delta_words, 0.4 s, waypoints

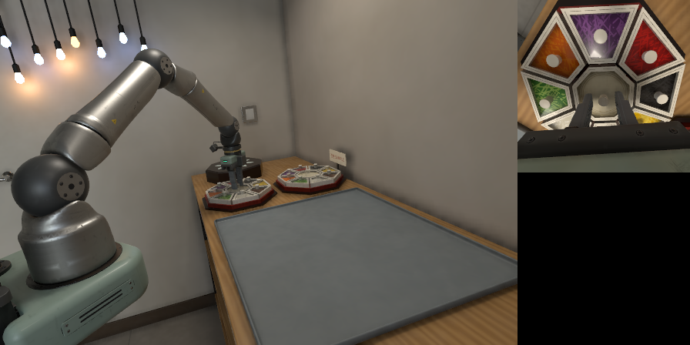R -123 332 1078, 0 100 0, 44 0 90, 34. Camera 1208, -3 26 96, 99 12 0

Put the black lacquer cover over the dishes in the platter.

R left 2 up 34 away 11 tipaway 2 cw 3 open 20
